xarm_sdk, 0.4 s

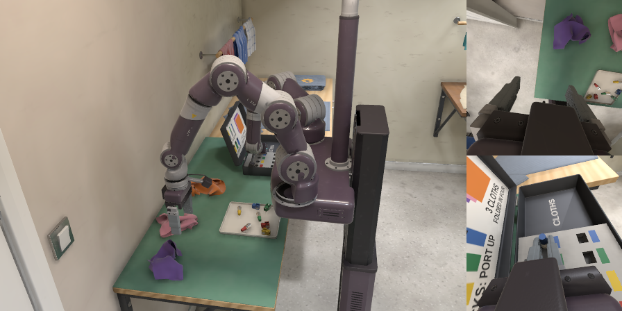R 328 -628 65, 2 -81 -59, -100 -3 1, 15. L 391 267 291, 0 0 -100, 0 -100 0, 94. Base. Camera -45 1204 1040, 24 -85 -47, -97 -24 -6
right.set_servo_cartesian([327.8, -628.1, 65.3, 179.4, -54.1, -87.7])
right.set_gripper_position(138)
left.set_servo_cartesian([391.0, 266.9, 291.3, -180.0, 0.1, 0.0])
left.set_gripper_position(850)
base.move(0.0, 0.0, 0.0)

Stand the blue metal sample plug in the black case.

right.set_servo_cartesian([327.7, -628.0, 65.0, 180.2, -54.0, -88.4])
right.set_gripper_position(274)
left.set_servo_cartesian([390.9, 267.0, 291.3, -180.0, 0.1, 0.0])
